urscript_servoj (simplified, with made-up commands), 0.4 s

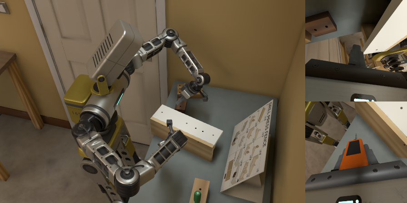R joints 96 37 -103 108 -58 67 -74, 341 -47 199, -35 39 -85, 71 70 3, 42. L joints 99 61 -119 103 -62 90 15, 309 281 144, -56 -15 -81, -25 -91 34, 0. Torso joints 470. Base. Camera 608 -903 1445, -24 64 -73, 95 30 -5
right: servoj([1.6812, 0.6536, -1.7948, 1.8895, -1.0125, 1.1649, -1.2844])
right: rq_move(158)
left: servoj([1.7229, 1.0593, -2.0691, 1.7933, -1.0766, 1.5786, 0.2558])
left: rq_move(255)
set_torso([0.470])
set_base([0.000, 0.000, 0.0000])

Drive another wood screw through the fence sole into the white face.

right: servoj([1.4769, 0.7969, -1.7106, 1.9097, -0.8841, 1.1322, -1.6318])
right: rq_move(181)
left: rq_move(254)
set_base([0.000, 0.000, 0.0002])
